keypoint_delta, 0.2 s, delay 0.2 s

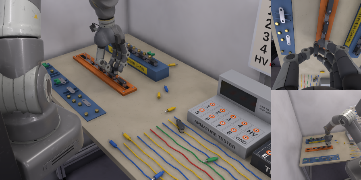R -107 642 1150, 4 100 3, 75 -5 66, 12, tips 0 -18 175, 30 14 178, 0 18 179, -30 15 178. Camera 1557, -1 55 84, 100 3 0

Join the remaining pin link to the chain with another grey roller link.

R444500606509499510491500492t500508497i500497499m500491497r500497499
